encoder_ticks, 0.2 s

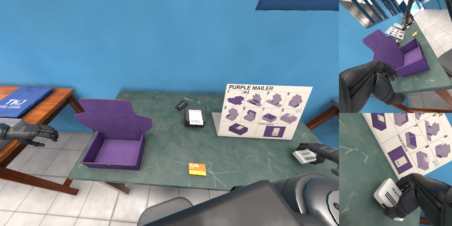R joints 92 123 -124 74 137 -30 -79, 155 -729 820, -2 -21 -98, 100 -9 0, 51, tips 14 9 105, 18 72 105, 3 72 105, -10 71 102, -23 68 92. L joints 93 67 -112 61 -29 79 78, 498 413 932, 3 -21 -98, -14 97 -21, 40, tips 12 -13 104, 18 -66 105, 4 -66 105, -10 -66 102, -23 -68 92. Torso joints 704. Base. Camera 128 -23 1374, 65 -18 -74, -27 -96 0
3099,3449,638,2890,3610,1708,1148,51,14,9,105,18,72,105,3,72,105,-10,71,102,-23,68,92,3105,2810,775,2746,1717,2944,2940,40,12,-13,104,18,-66,105,4,-66,105,-10,-66,102,-23,-68,92,704,0,0,2048

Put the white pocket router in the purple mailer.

3021,3467,726,2931,3592,1689,1195,36,14,31,101,18,58,104,3,64,104,-10,67,102,-23,68,92,3105,2810,775,2746,1717,2944,2940,40,12,-13,104,18,-65,105,4,-66,105,-10,-66,102,-23,-68,92,704,0,0,2048
